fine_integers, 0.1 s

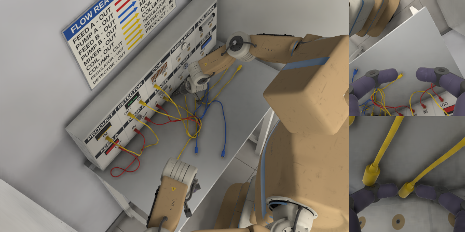R 534 -358 4, 41 -34 -85, 64 77 0, 22, tips 0 -20 130, 0 19 130. L 334 180 231, 9 -11 -99, 77 64 0, 22, tips 0 20 130, 0 -19 131. Base. Camera 134 492 1390, 25 -44 -86, -93 -35 -9
53436,-35788,364,8830,24494,-2480,2176,0,-1958,12987,0,1878,13021,33404,18045,23129,12735,27281,-869,2195,0,1955,12966,0,-1900,13081,0,0,0

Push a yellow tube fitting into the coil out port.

53848,-35821,69,8830,24499,-2476,2166,0,-2034,13014,0,1946,13027,33376,18039,23139,12735,27277,-867,2205,0,2017,12986,0,-1877,13069,28,-3,1
